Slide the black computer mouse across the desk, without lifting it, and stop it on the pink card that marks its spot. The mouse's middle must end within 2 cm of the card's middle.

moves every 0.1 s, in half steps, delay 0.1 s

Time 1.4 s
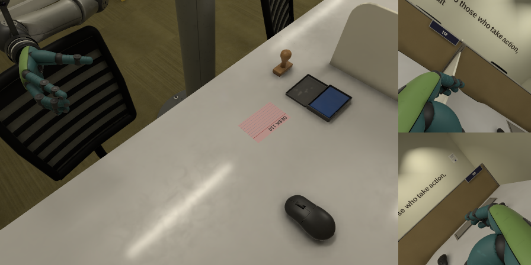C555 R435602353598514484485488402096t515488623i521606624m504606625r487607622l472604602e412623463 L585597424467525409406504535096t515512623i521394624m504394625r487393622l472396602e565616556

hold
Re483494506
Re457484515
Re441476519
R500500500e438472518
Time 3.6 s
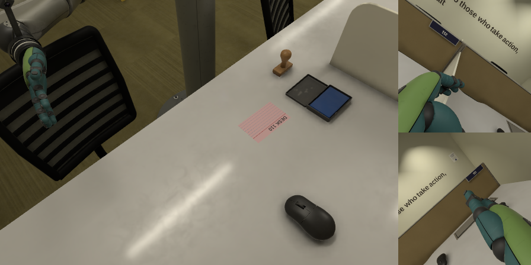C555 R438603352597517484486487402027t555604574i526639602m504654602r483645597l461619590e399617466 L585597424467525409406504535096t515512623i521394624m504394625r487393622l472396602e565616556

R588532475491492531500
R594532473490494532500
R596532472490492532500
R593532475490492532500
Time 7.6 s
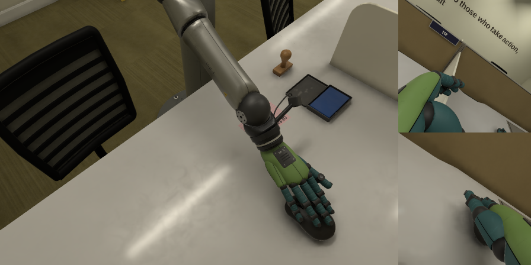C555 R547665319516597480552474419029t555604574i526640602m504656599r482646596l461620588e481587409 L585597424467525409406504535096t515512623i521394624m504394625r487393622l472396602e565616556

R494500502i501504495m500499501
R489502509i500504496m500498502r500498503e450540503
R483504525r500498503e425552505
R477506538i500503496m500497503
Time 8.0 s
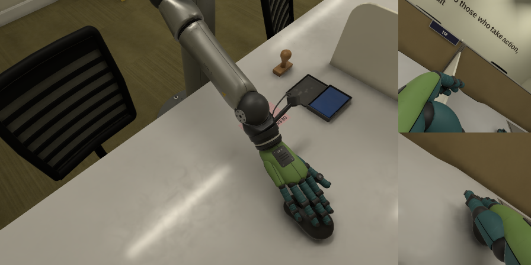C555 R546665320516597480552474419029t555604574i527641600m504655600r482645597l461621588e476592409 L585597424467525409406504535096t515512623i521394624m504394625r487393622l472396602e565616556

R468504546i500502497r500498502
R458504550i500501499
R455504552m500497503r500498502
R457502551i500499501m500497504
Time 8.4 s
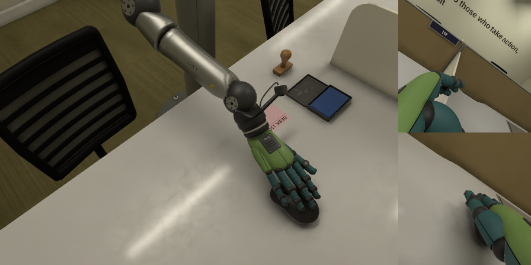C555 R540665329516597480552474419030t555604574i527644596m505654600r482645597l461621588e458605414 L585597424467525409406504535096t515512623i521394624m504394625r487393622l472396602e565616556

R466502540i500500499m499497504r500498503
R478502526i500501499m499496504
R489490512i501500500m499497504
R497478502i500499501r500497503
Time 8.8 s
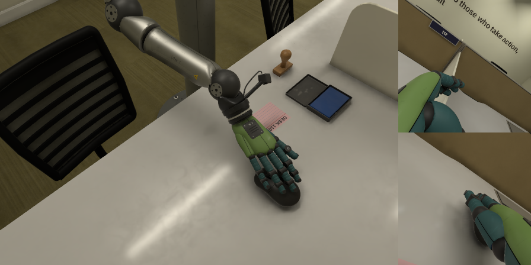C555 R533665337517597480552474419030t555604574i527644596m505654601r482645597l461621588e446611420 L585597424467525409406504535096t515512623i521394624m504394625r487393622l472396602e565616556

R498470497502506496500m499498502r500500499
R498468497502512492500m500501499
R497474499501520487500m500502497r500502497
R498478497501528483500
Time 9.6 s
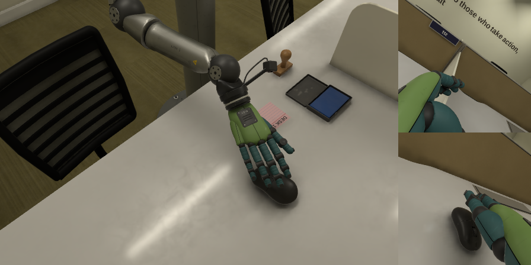C555 R531655337527593476524469408029t555604574i527643597m504653602r482644597l461621588e447616427 L585597424467525409406504535096t515512623i521394624m504394625r487393622l472396602e565616556

R495484496500530481500e506506510
R494482494500530481500e507504507
R492484495502530480500e506502506
R492484495502530480500e507500503
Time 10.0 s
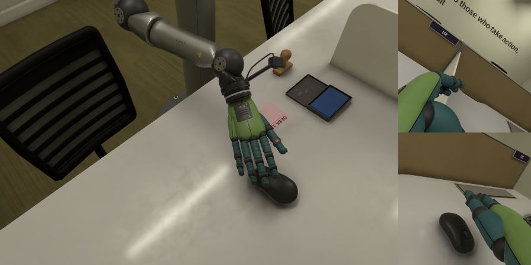C555 R531650336534589469498468405029t555604574i527643597m504653602r482644597l461621588e449618430 L585597424467525409406504535096t515512623i521394624m504394625r487393622l472396602e565616556

R494484494500530481500e509500499
R494484494500530481500e510498496
R494484494502532480500e510496494
R494484494503530482500e511494491
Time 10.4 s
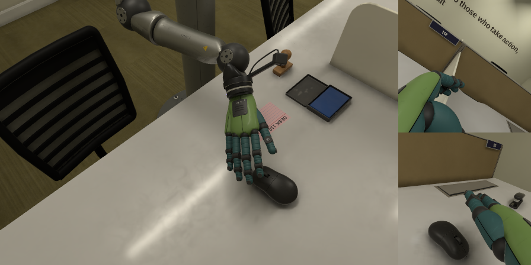C555 R529647335538584462475470408029t555604574i527643597m504653602r482644597l461621588e450618431 L585597424467525409406504535096t515512623i521394624m504394625r487393622l472396602e565616556

R496486493501530483500e514494491
R493486493500530481500e518496495
R492488491502530480500e517494497
R492488491503528482500e515492490
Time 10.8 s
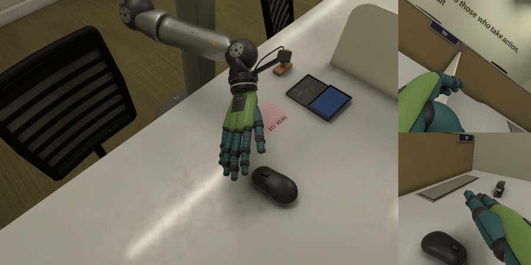C555 R528643333541578453448477418029t555604574i527643597m504653602r482644597l461621588e453616429 L585597424467525409406504535096t515512623i521394624m504394625r487393622l472396602e565616556

R494494494501522487500e515494493
R495500496499516491500
R498504497500508496500
R499502498
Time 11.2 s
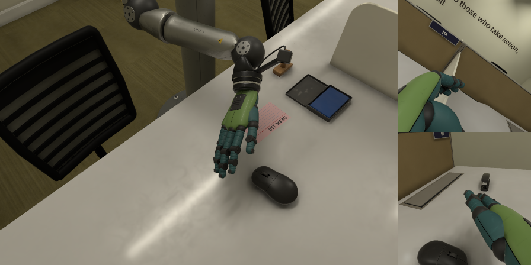C555 R526641332540574446432485428029t555604574i527643597m504653602r482644597l461621588e456615428 L585597424467525409406504535096t515512623i521394624m504394625r487393622l472396602e565616556

hold
hold
Rl499503497
Rt511492504i499495505m500498502
Rt523467520i497488512m500487511r501495506l500501499
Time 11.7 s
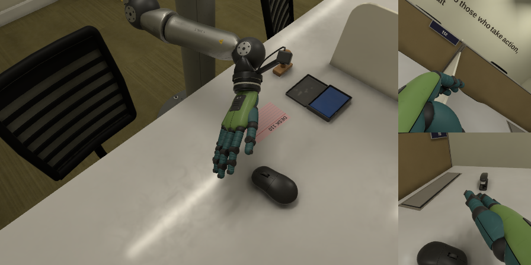C555 R526642331540574446431485429029t555604574i527643597m504653602r482644597l461621588e457615428 L585597424467525409406504535096t515512623i521394624m504394625r487393622l472396602e565616556

Rt515437539i496473523m500476518r503485514l504495506
Rt481414545i496472520m500463519r504476518l507491510
Rt441412532i497479513m500467512r504475516l510484514
Rt448441514i498485507m500477506l508489510
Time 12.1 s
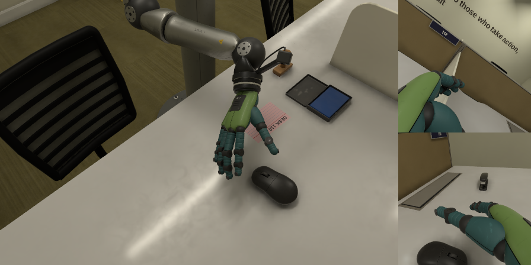C555 R526642331540574446431485429061t573549610i523621617m504630619r485631610l464619591e457615428 L585597424467525409406504535096t515512623i521394624m504394625r487393622l472396602e565616556

Rt464468500r501485506
Rl502496503
R502502499t493502500i500497501m500496500r500490502l501495503
R506510494500498500500t497511501i500492501m500491500r500489501l501494504
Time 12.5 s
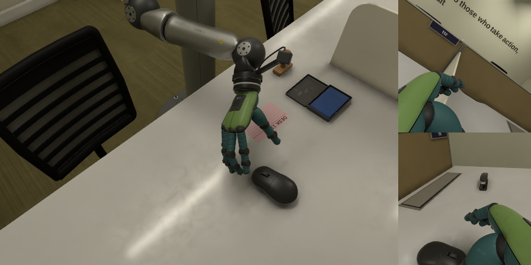C555 R526642331540574446431485429096t518489624i521604625m504607625r487609621l471605602e457615428 L585597424467525409406504535096t515512623i521394624m504394625r487393622l472396602e565616556

R512522485500496500500t498508501i500489500m500488500r500487500l501492504
R517536478500494500500t499505500m500489500r500489500
R522544474500492500500t499503499i500497498m500495500r500495500l500495503
R521546477500494500500t500503500i500502499m500497500r500498500l500500501
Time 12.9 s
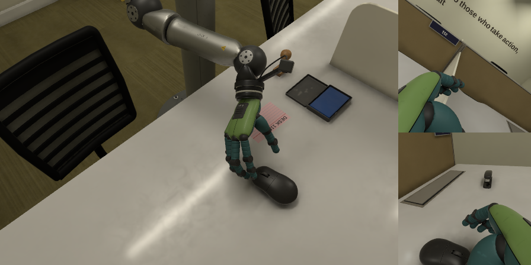C555 R529647328542574447433485427080t515498625i521591627m504595625r487595621l472597606e459614427 L585597424467525409406504535096t515512623i521394624m504394625r487393622l472396602e565617556

R519542481500496500500t500504500i500499500m500498500l500498501
R514534489t500501500i500501500m500499500
R507522493i500499500
R503510498i500501500
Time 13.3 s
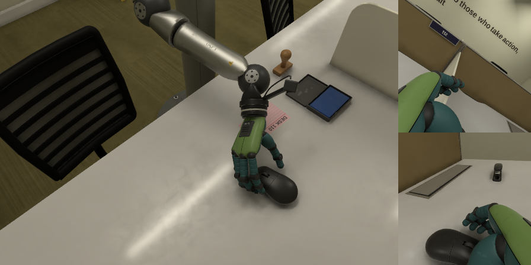C555 R533656324543574448436485425075t515502624i521592625m504592625r487593621l472595607e465610424 L585597424467525409406504535096t515512623i521394624m504394625r487393622l472396602e565617556

R502502499
hold
hold
Rt500506500i500495500m500494500r500494500l500495502
Rt500511500i500489500m500489500r500488500l500490502
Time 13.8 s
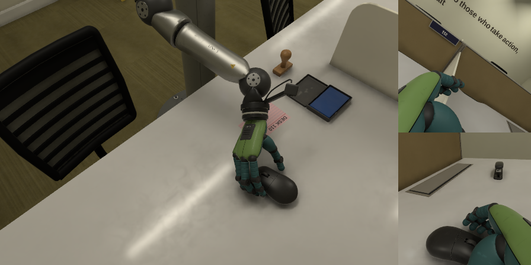C555 R533657324543574448436485425076t515502624i521592625m504592625r487593621l472594607e466610424 L585597424467525409406504535096t515512623i521394624m504394625r487393622l472396602e565616556

Rt500512500i500489500m500488500r500487500l500489502
Rt500511500i500489500m500488500r500488500l500488500
Rt500501500i500499500m500499500r500495500l500495500
Rt500504500i500498500m500499500r500497500l500497500
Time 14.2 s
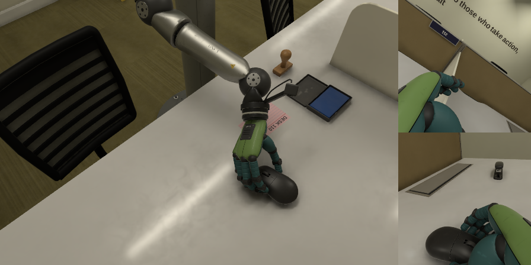C555 R533657324543574448436485425053t515513624i521581626m504581625r487580621l472582610e466610424 L585597424467525409406504535096t515512623i521394624m504394625r487393622l472396602e565616556

Rt500509499i500498499
Rt500511499i500495499m500498499
Rt500512498i500494499m500495499r500498500l500499500
Rt500511499i500493500m500494499l500497500
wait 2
R502500511
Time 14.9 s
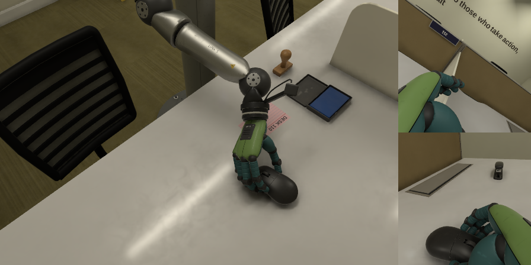C555 R533657324543574448436485425050t515515624i521579625m504580625r487577621l472577610e466610424 L585597424467525409406504535096t515512623i521394624m504394625r487393622l472396602e565616556

R504498526504500502500
R508496547508502509500
R511496562514504515500e501514523
R512494575514506515500e496512519
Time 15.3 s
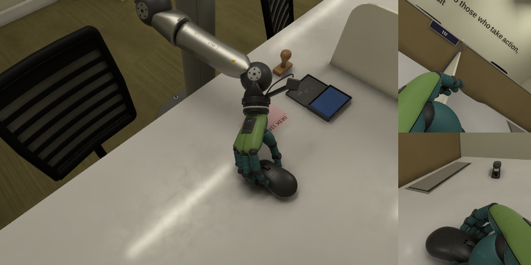C555 R534657329541576450436485425050t515514624i521578625m504580625r487577621l472576610e465612427 L585597424467525409406504535096t515512623i521394624m504394625r487393622l472396602e565616556

R512498587510508512500e492516521
R511500592506508506500e493520530
R512502590502508503500e488518526
R509502582501506502500e489514524
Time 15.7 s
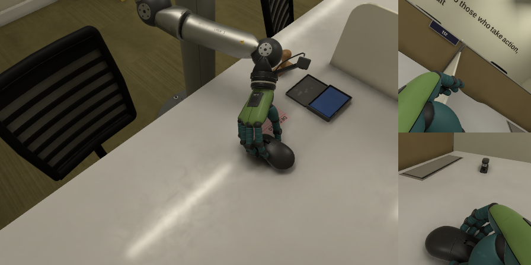C555 R536656348532583454433486427050t516514624i521579625m504580625r487577622l472576610e464616432 L585597424467525409406504535096t515512623i521394624m504394625r487393622l472396602e565616556

R507502571e491516527
R504502559500502500500e494514528
R503502546
R500502531
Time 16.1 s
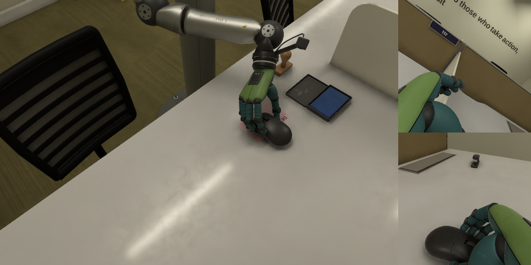C555 R538656362530583453431485429050t516514624i521579625m504580625r487577622l472576610e462619438 L585597424467525409406504535096t515512623i521394624m504394625r487393622l472396602e565616556

R498502520
R495500518
R491500515
R490500511
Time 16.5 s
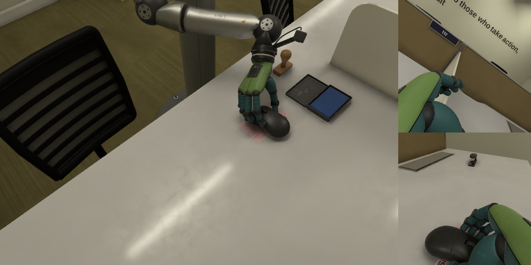C555 R537656369530583453431485430050t516514624i521579625m504580625r487577622l472576610e460621441 L585597424467525409406504535096t515512623i521394624m504394625r487393622l472396602e565616556

R494502506
R498504504494500494500
R497506502487500487500
R497508502486500485500
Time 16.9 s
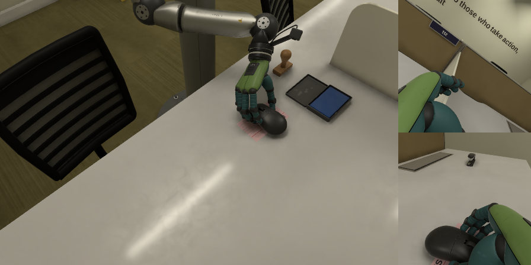C555 R536656371532581451430485430050t516514624i521579625m504580625r487577622l472576610e458622443 L585597424467525409406504535096t515512623i521394624m504394625r487393622l472396602e565616556

R498506501488500489500
R498504501493500493500
hold
hold
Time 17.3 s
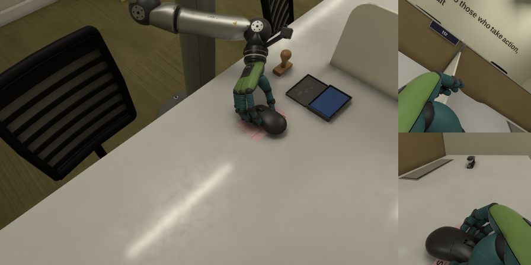C555 R536657371538574444429485431050t516514624i521578625m504580625r487577621l472576610e455623445 L585597424467525409406504535096t515512623i521394624m504394625r487393622l472396602e565616556

hold
Rt499506500i500498500m500498500
Rt499500500i500499500m500499500r500499500
Rt500499500i500501500m500501500r500501500l500501500
Rt500499500i500502500m500502500r500502500l500502500
Rt500498500i500503500m500503500r500503500l500503500
Rt500497500i500503500m500503500r500504500l500504500
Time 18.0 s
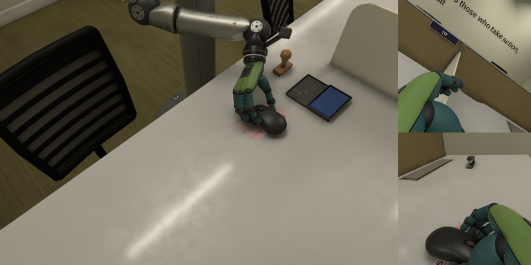C555 R535657371539574444429485431053t516512625i521580625m504581625r487578621l472577610e455623445 L585597424467525409406504535096t515512623i521394624m504394625r487393622l472396602e565616556

Rt500492500i500509500m500508500r500511500l501509500
Rt500488500i500513500m500513500r500515500l501513498
Rm500510500l501511498
hold
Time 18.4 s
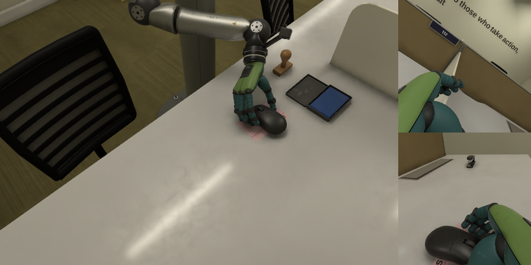C555 R535657371539574445429485431068t516505625i521589626m504589626r487588622l473587609e455623445 L585597424467525409406504535096t515512623i521394624m504394625r487393622l472396602e565616556

Rt499498500i500501500l500503499
Rl499503499
R500492500
R498478501
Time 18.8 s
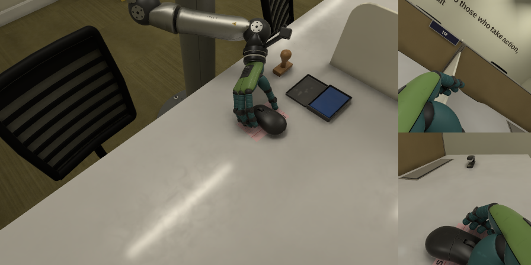C555 R536657371539574445429485431080t515499625i521594626m504594625r487594621l472595607e455623445 L585597424467525409406504535096t515512623i521394624m504394625r487393622l472396602e565616556

R494460506e491500494
R490442511e487500494
R486426516e486500497
R481422522e484502501
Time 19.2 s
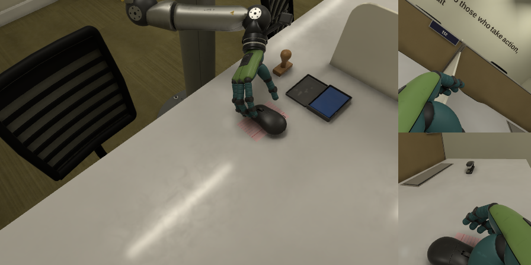C555 R534647373539574445429486431080t515499625i521594626m504594625r487595621l472596607e453623444 L585597424467525409406504535096t515512623i521394624m504394625r487393622l472396602e565616556

R475418528e482502502
R468422532e481504503
R462430538e477504508
R458436546e474506512
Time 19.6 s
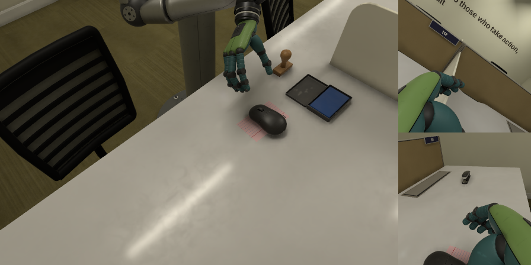C555 R529631378539574445429486431080t515499625i521594626m504594625r487595621l472596607e449624444 L585597424467525409406504535096t515512623i521394624m504394625r487393622l472396602e565616556

R460450545e474506512
R468468535
R482484521
R494494509
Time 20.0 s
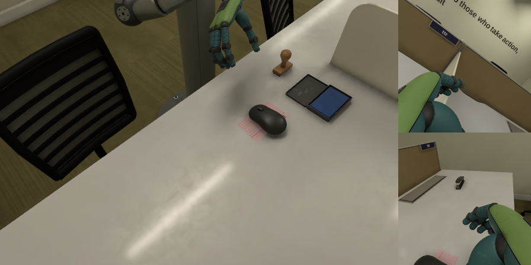C555 R520620388539574445429486431080t515499625i521594626m504594625r487595621l472596607e444625447 L585597424467525409406504535096t515512623i521394624m504394625r487393622l472396602e565616556

hold
hold
hold
hold
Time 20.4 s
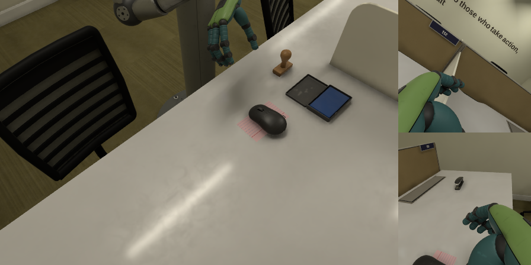C555 R520619389539574445429486431080t515499625i521594626m504594625r487595621l472596607e443625447 L585597424467525409406504535096t515512623i521394624m504394625r487393622l472396602e565616556

hold
hold
hold
hold
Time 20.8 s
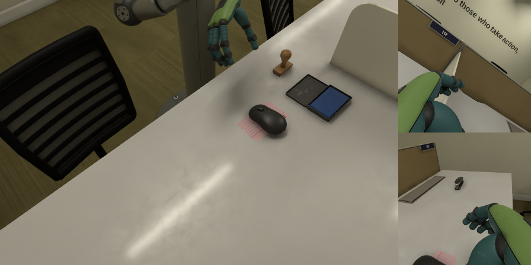C555 R520619389539574445429486431080t515499625i521594626m504594625r487595621l472596607e443625447 L585597424467525409406504535096t515512623i521394624m504394625r487393622l472396602e565616556

done
